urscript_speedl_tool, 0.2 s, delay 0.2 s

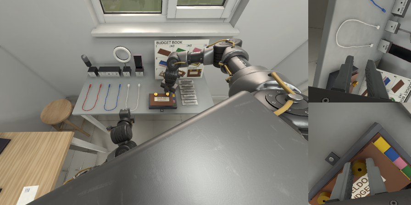R 103 669 468, 0 100 0, 84 0 -55, 22. L -157 598 289, -7 58 81, -8 -82 57, 21. Base. Camera 728, 0 86 51, 100 0 0

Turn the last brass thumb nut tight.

speedl(in_tool([-0.005, 0.003, 0.000, 0.00, 0.00, 2.08]), a=5) # right
rq_move(254) # right
speedl(in_tool([0.000, 0.000, 0.000, 0.00, 0.00, 0.00]), a=5) # left
rq_move(206) # left
set_base([0.000, 0.000, 0.00])
